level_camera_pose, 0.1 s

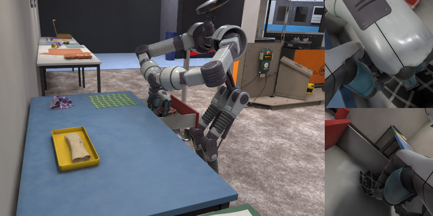R 44 657 1764, -5 95 -30, 35 -26 -90, 0, tips 18 49 152, 26 66 154, 6 67 155. L -34 657 1733, 4 88 -47, 34 -46 -82, 0, tips 22 -49 152, 27 -69 154, 5 -66 153. Base. Camera 1433, 1 33 94, 100 -4 0
R511664691495595470535474410000t500500500i500500500m500500500 L491664683504588453534454418000t500500500i500500500m500500500 B500500500

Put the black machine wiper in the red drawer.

R510666693494595470535473410000t507527488i503481491m501490495 L491666686504588452533454418000t503474489i502519492m501508496
